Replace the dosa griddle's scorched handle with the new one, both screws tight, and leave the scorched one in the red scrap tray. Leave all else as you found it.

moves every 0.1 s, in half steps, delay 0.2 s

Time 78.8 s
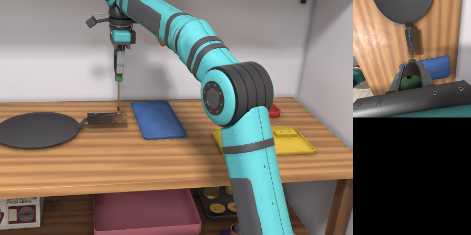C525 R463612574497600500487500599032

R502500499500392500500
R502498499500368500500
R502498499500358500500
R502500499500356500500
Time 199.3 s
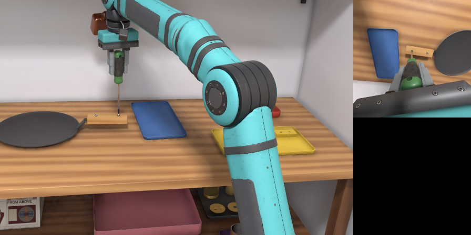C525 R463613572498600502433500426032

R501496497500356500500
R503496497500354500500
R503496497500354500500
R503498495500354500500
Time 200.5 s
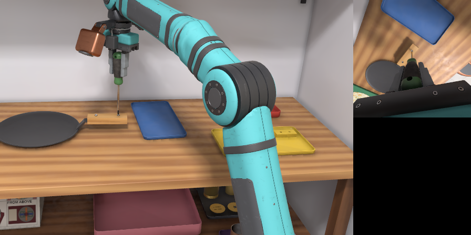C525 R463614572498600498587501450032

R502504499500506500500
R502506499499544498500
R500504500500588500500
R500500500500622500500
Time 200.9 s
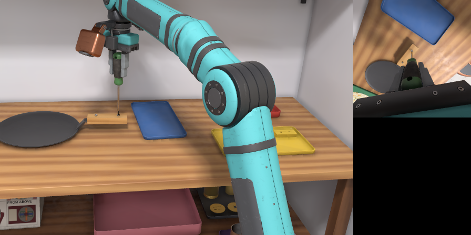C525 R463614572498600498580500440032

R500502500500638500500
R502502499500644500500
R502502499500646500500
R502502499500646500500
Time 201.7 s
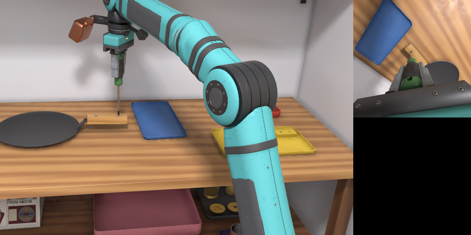C525 R462614572498600502440500420032

R504502499500648500500
R504502499500648500500
R504502499500646500500
R503502497500646500500
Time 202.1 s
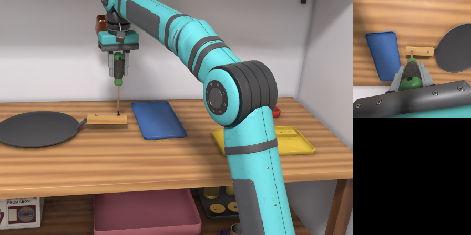C525 R463615573499600503402500479032

R503502497500646500500
R503502497500646500500
R503502497500646500500
R503502497500646500500
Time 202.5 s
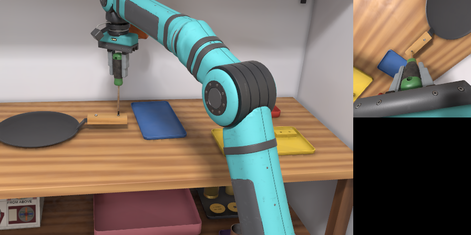C525 R463615572502600502418500557032

R501502497500648500500
R501502497498648501500
R501502497498646501500
R501502497498646501500
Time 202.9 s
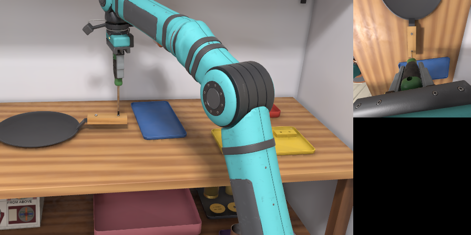C525 R463615572503600500495500600032

R501502497500644500500
R501492497500610500500
R503480497
R504478499499492503500
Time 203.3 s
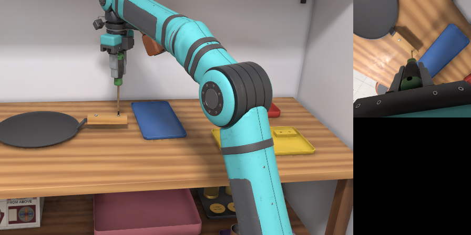C525 R463614572503600498562500578032

R504484499501428502500
R504492499500384500500
R502498499500366500500
R502496499500360500500
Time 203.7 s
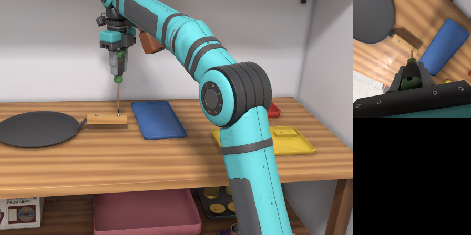C525 R463613572502600498539501592032

R502496499502356499500
R502496499503354501500
R499496498503354501500
R500496500501356502500
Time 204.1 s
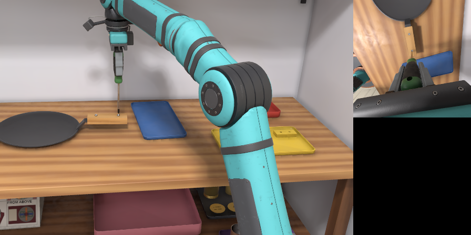C525 R463613572503600500461501592032

R499496498500356500500
R501496497500356500500
R501496497501354502500
R501496497501354502500
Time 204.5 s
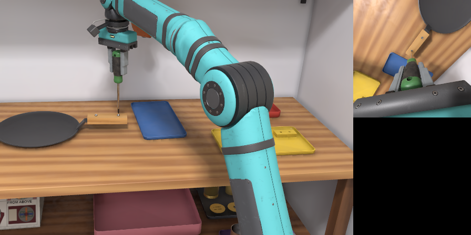C525 R463613573502600502403501525032

R501496497501354502500
R501496497501354502500
R501496496501354502500
R501496496501356502500
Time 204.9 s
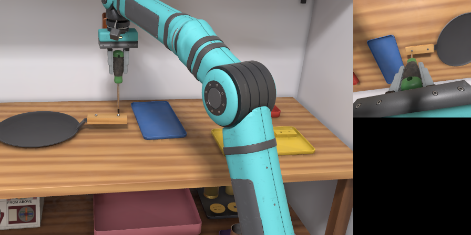C525 R462613572499600503411501455032

R501496496501356502500
R501496496500356500500
R501496497500354500500
R503496497500354500500
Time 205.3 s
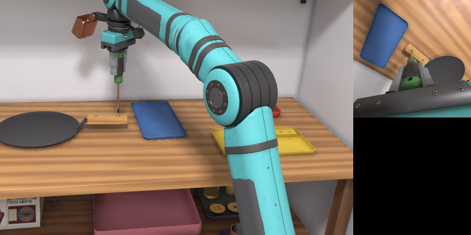C525 R462613572497600502471501404032

R503496497500354500500
R503498495498354501500
R503502495500356500500
R503508497500384500500
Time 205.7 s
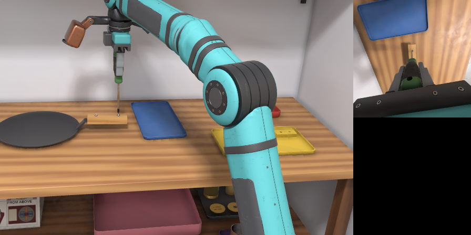C525 R462613572497600499550501413032

R503512497500428500500
R501510497499494498500
R502506499499558498500
R500502500500604500500
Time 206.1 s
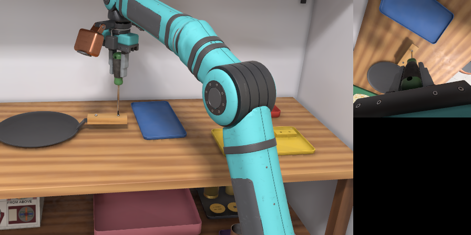C525 R463615572498600498584501446032

R502502499500628500500
R502502499500638500500
R502502499500642500500
R502502499500644500500
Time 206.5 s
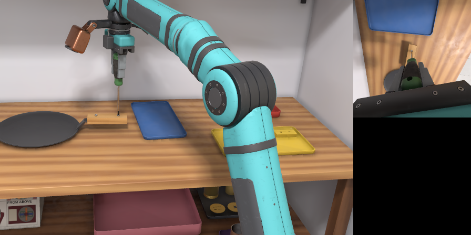C525 R462615572497600499537500407032

R502502499500644500500
R502502499500642500500
R502502499500642500500
R502502499500642500500
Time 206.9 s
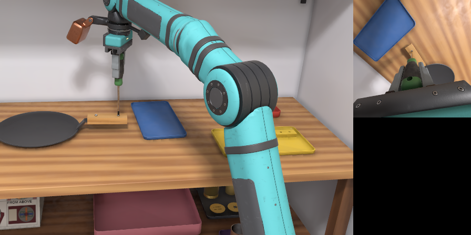C525 R462615572497600501460500408032

R501502497500642500500
R501502497500616500500
R501502497500574500500
hold
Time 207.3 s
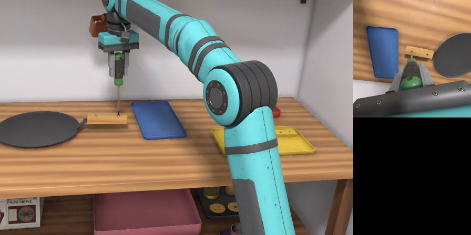C525 R463615572499600503408500461032

hold
hold
hold
R501502497500534500500
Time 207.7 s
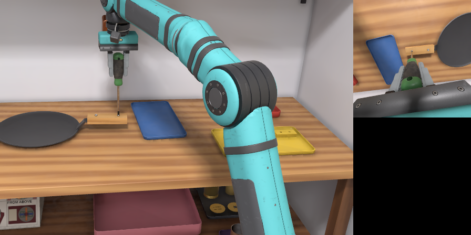C525 R463615572500600503403501474032

R501502497500564500500
R503502497500586500500
R504502499501596502500
R504502499501600502500
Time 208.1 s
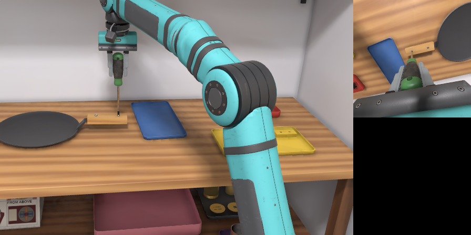C525 R463615572501600503400501499032

R504502499500602500500
R501502497500602500500
R501502497500596500500
R501502497500572500500
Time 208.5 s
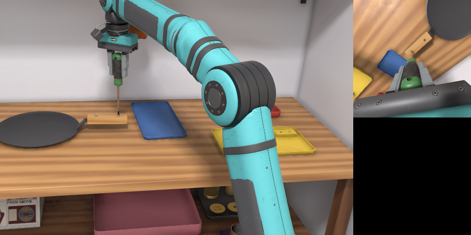C525 R463615572502600503413501550032

R502502499501544502500
hold
hold
hold
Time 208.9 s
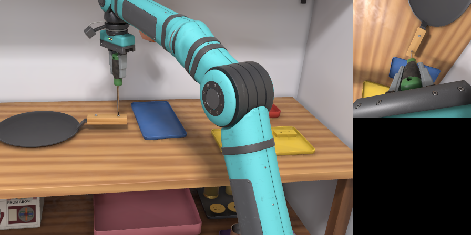C525 R463615572503600501431501572032

hold
R502500499503494501500
R502498499503486501500
R502486499503484501500
R506474500
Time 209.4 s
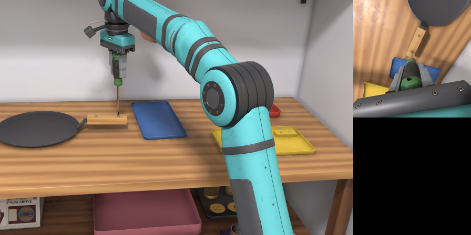C525 R463615572503600501429501571032

R528470495503500497500
R558474489504506492500
R589484483502512487500
R614492481503516484500
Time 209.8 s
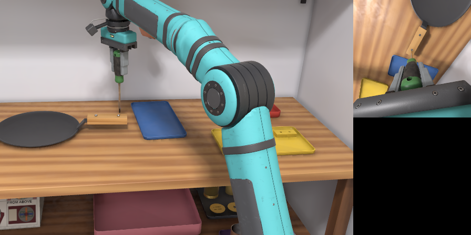C525 R468611572505600503428502569032

R626498479504520482500
R633498476506520479500
R635498476508520478500
R635500476508520478500
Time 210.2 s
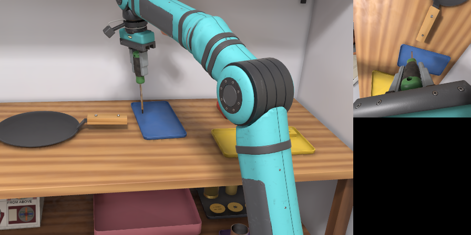C525 R487611568515599504436507576032

R635500476508520478500
R635502476508520480500
R635502476510520480500
R635502476510520480500
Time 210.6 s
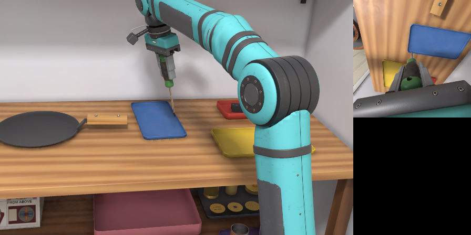C525 R506612565525597506444510582032

R635504476510520480500
R636506477510520480500
R638506477512520479500
R638506477512518479500
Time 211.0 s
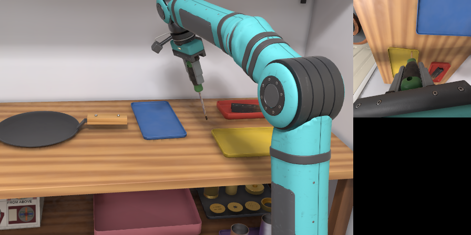C525 R528613562536593507455510589032

R638506477512518479500
R638508477514518478500
R636512477514518480500
R636520477514518480500
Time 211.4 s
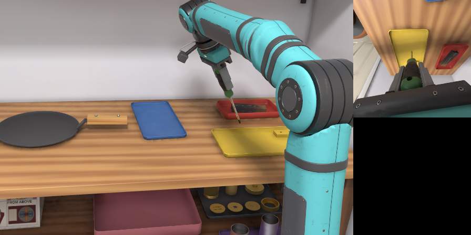C525 R550615558547588509465509593032

R633534476514518480500
R630548477514518480500
R616562480515516482500
R595572483511512484500
